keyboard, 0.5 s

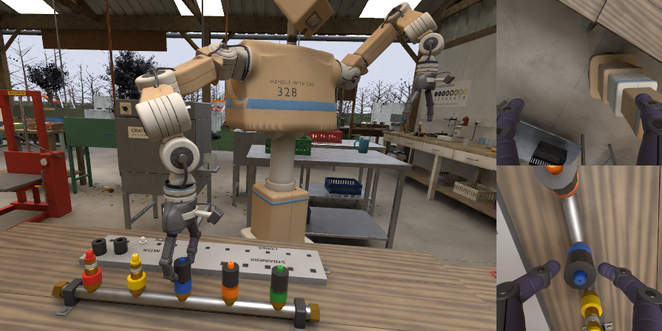R -124 325 457, 0 100 0, -31 1 -95, 44, tips 0 -31 146, 0 30 146. L 602 14 903, 0 100 0, -90 0 -44, 126, tips 0 75 146, 0 -74 147. Base. Camera 1275, 1 23 97, 100 -4 0

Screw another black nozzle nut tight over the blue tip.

R> q60
